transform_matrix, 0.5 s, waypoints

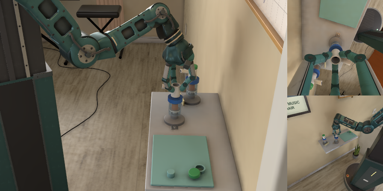R 72 479 127, -2 0 -100, -71 -70 1, 22, tips 0 -18 152, 17 10 152, -18 10 152. Base. Camera 979 -113 702, -77 40 -49, 46 89 -1
matrix: 0.703 -0.711 -0.016 0.072 -0.711 -0.703 0.002 0.479 -0.013 0.010 -1.000 0.127; gripper: 0.022; thumb: 0.000 -0.018 0.152; index: 0.017 0.010 0.152; middle: -0.018 0.010 0.152
base: 0.000 0.000 0.000

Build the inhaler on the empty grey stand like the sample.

matrix: 0.703 -0.711 -0.020 0.073 -0.711 -0.703 -0.007 0.477 -0.010 0.019 -1.000 0.109; gripper: 0.007; thumb: 0.000 0.012 0.134; index: -0.018 -0.010 0.124; middle: 0.017 -0.010 0.125
